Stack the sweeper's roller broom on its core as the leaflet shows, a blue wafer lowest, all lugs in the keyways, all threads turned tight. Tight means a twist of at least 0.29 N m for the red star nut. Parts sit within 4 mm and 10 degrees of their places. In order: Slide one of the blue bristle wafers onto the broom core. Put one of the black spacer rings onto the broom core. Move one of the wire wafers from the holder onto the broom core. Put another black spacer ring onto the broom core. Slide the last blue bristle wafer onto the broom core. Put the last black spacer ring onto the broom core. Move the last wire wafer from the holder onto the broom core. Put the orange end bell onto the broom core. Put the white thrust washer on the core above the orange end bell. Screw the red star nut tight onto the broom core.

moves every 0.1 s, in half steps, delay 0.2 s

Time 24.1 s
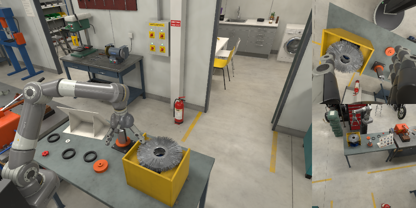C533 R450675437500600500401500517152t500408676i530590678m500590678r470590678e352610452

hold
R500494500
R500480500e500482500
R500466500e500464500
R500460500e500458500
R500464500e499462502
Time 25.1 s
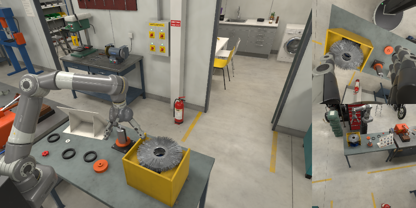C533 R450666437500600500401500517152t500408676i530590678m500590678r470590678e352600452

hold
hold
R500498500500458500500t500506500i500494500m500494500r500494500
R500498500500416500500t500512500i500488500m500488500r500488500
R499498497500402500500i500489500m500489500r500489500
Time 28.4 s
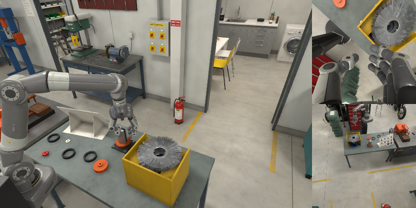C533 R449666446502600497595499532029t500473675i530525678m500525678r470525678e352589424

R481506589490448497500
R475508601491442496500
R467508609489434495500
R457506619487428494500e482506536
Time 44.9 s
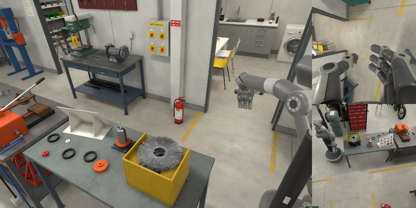C533 R645688536537582544467556424031t500472676i530526678m500526678r470525678e637609411

B525500504
B528500505
B532500506
B536500507
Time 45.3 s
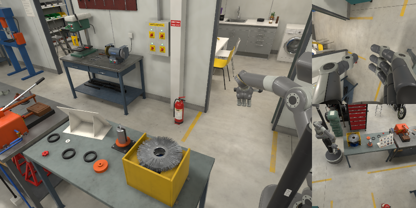C533 R647688545537582544468556423031t500472676i530526678m500526678r470525678e642609420

B539500508
B542500510
B545500512
B548500513
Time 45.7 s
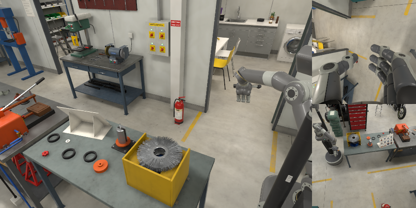C533 R650688558536582545470556423031t500472676i530526678m500526678r470525678e648609435

B551500513
B554501514
B557501515
B560501514
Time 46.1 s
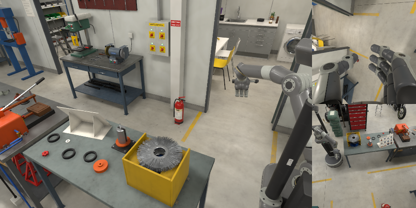C533 R653688577534582547473556422031t500472676i530526678m500526678r470525678e656609455

B562501515
B564501516
B565501516
B567501516
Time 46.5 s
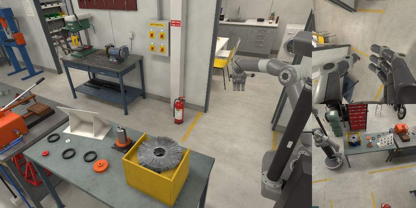C533 R655688605531582548477556420031t500472676i530526678m500526678r470525678e664609480

B569501517
B570501517
B571501517
B572501518
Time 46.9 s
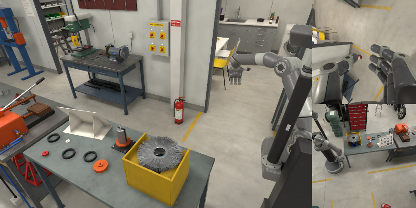C533 R656688632529582550481556419031t500472676i530526678m500526678r470525678e672609508

B573501519
B574501518
B574501518
B574501519
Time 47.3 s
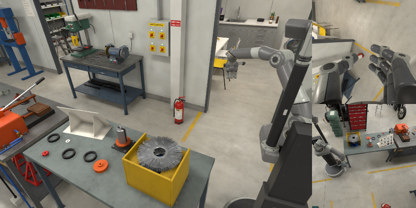C533 R656688661526582551486556418031t500472676i530526678m500526678r470525678e679609538

B573502519
B573502518
B573501516
B572501516
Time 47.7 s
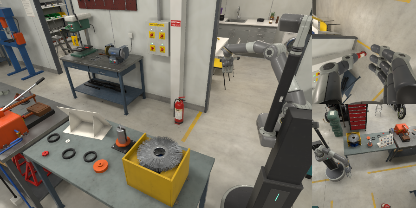C533 R653688686523582553491556418031t500472676i530526678m500526678r470525678e683609568

B571501518
B569501518
B568501517
B566501516
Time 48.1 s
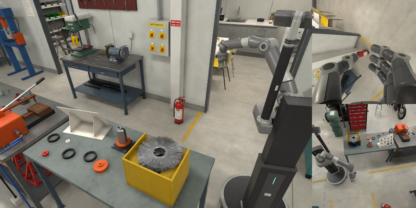C533 R651688715520582554495556417031t500472676i530526678m500526678r470525678e687609598

B564501516
B562501516
B560501515
B558501514
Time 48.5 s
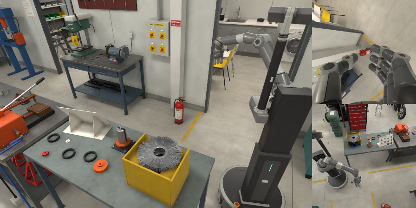C533 R645688743517582555500556417031t500472676i530526678m500526678r470525678e688609626

B556501513
B553501512
B549501512
B546501511
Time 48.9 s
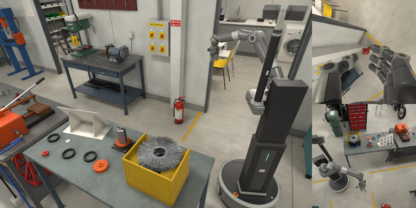C533 R641688763515582555503556417031t500472676i530526678m500526678r470525678e688609649

B544501510
B541501509
B537501508
B533500507
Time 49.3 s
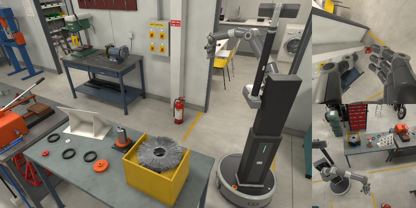C533 R636688780513582556506556417031t500472676i530526678m500526678r470525678e687609668

B530500506
B526500506
B522500505
B518500504
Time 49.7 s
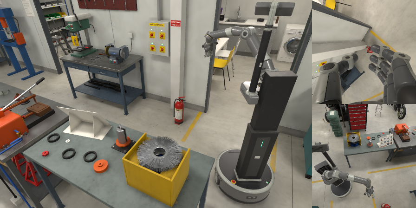C533 R633688792512582556508556417031t500472676i530526678m500526678r470525678e687609681

B515500505
B511500504
B506500503
hold
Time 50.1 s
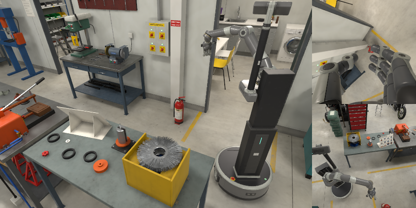C533 R631688800511582556509556417031t500472676i530526678m500526678r470525678e686609687

hold
hold
hold
hold
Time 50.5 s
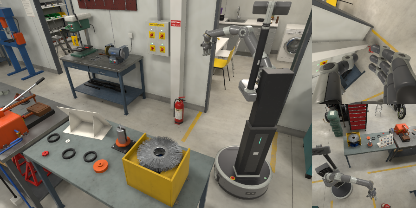C533 R631688800511582557509556418031t500472676i530526678m500526678r470525678e686609688

hold
hold
B502500501
B505500505
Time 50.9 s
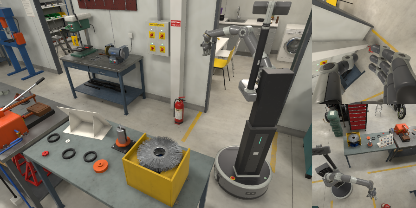C533 R630688800511582557509556418031t500472676i530526678m500526678r470525678e686609688

B508500509
B511500512
B514500515
B518500519
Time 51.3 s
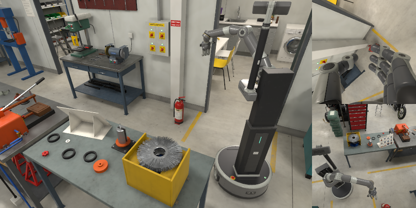C533 R626688800509582557511556418031t500472676i530526678m500526678r470525678e684609690

B522500523
R497500501 B525501527
B528501531
B531501533
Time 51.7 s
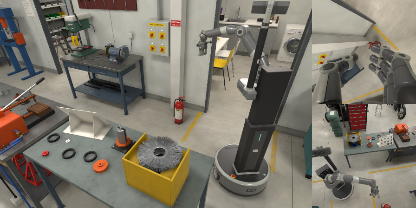C533 R615688802506582557516556419031t500472676i530526678m500526678r470525678e679609696

B534501536
B537501540
R500502500 B540502544
B543502548
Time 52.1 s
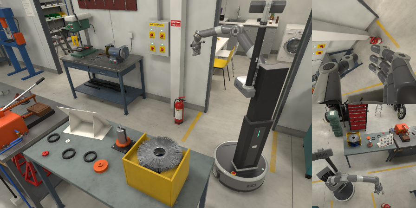C533 R595688804500582558525556421031t500472676i530526678m500526678r470525678e670609706

B545502549
B548502553
R500500500 B551503556
B553503559
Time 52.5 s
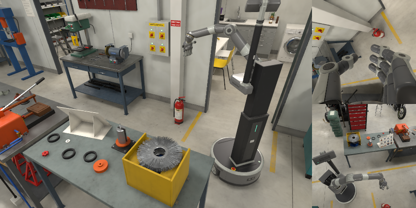C533 R567688802491582557537556426031t500472676i530526678m500526678r470525678e656609717

R496500498 B555503560
B558504563
B560504566
B562504567
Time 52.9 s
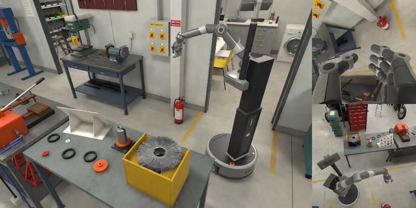C533 R534688793480582554550556434031t500472676i530526678m500526678r470525678e636610727

B563504569
B565505572
B567505573
B568505573
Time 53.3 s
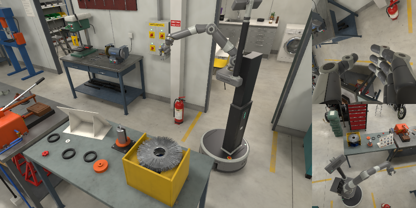C533 R494688773467582547565556448031t500472676i530526678m500526678r470525678e612610734

B569505575
R501500498 B570506577
B572506578
B572506578
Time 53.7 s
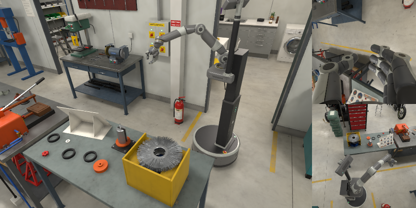C533 R464688750459582540574556463031t500472676i530526678m500526678r470525678e585609736

B572506579
B573506579
B574506578
B574506579
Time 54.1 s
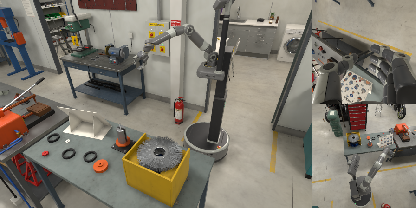C533 R437688713450582528581556483031t500472676i530526678m500526678r470525678e557609730

B574506579
B573506579
B573506578
B573506577
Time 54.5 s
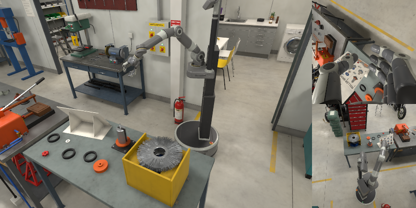C533 R418688670444582514583556504031t500472676i530526678m500526678r470525678e530609717

B572506576
B571506575
B570505573
B569505572
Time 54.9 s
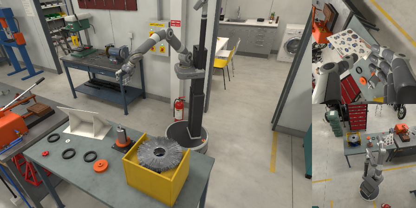C533 R412688624443582500579556525031t500472676i530526678m500526678r470525678e509609698

B568505572
B567505570
B565504568
B563504566
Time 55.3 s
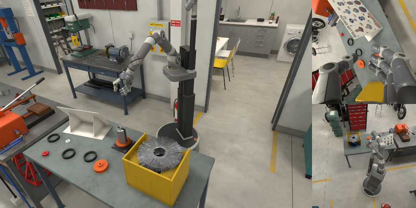C533 R417688581444582486571556543031t500472676i530526678m500526678r470525678e493609676

B562504565
B560504563
B558503560
R500500500 B555503557
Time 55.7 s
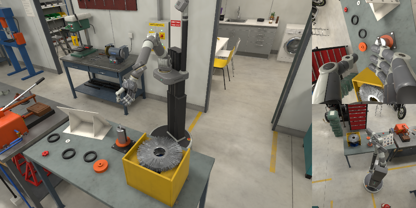C533 R430688543449582474560556558031t500472676i530526678m500526678r470525678e484609653

B553503556
B551502553
B549502550
B546502549
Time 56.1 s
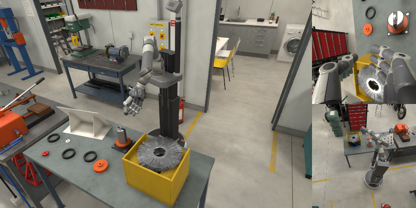C533 R450688510455582464546556569031t500472676i530526678m500526678r470525678e479610632

B543502546
R501498503 B540502543
B537501539
B535501535
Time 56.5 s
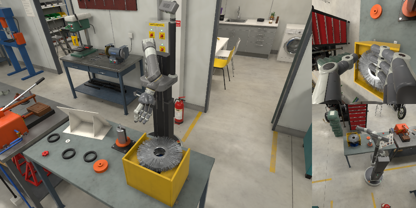C533 R467688492461582458536556575031t500472676i530526678m500526678r470525678e479609615

B532501534
R500500500 B528501531
B525501526
R499498502 B522500522
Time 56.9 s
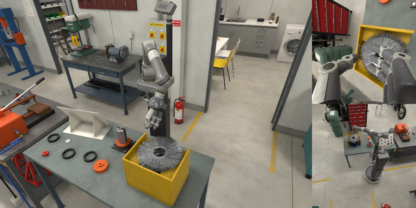C533 R483688478466582454527556578031t500472676i530526678m500526678r470525678e481609602

B519500519
B516500517
R499498502 B513500514
R499498502 B509500511
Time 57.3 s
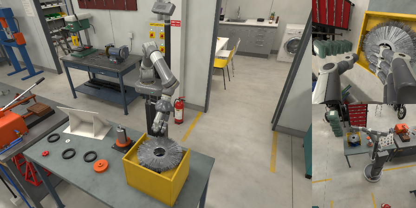C533 R492688470469582451522556580031t500472676i530526678m500526678r470525678e482609594

B505500508
hold
hold
hold
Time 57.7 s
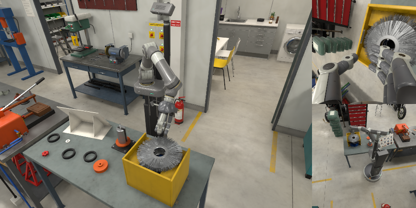C533 R496688468470582451520556581031t500472676i530526678m500526678r470525678e482609592

hold
hold
hold
hold
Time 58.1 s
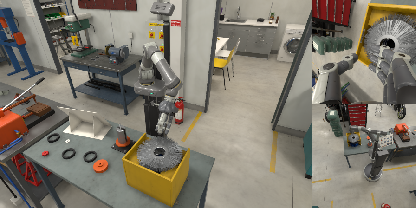C533 R496688468471582451520556581031t500472676i530526678m500526678r470525678e482609592

hold
R502510496
R505522489
R509542478
R513560469500498500500
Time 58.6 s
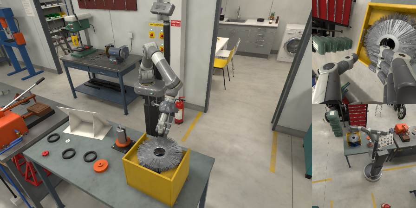C533 R497690467471582451520556581031t500472676i530526678m500526678r470525678e483611591

R517576460
R517584455500498500500
R516580459
R515568465498496499500
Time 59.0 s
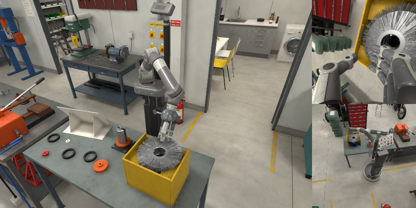C533 R501706458471582451519555581031t500472676i530526678m500526678r470525678e486623581

R511546478
R506526487
R503510495
hold
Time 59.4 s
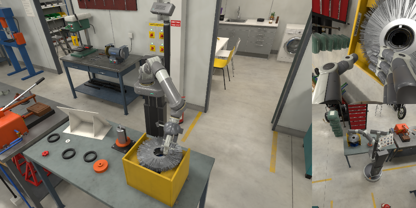C533 R503717453472582451518555581031t500472676i530526678m500526678r470525678e489632575

hold
hold
hold
R505498509497500501500
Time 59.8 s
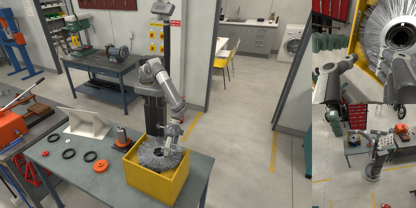C533 R503718453472582450518556581031t500472676i530526678m500526678r470525678e489632575

R509494522
R520488545493502501500
R528484565490504502500
R538484581488504503500
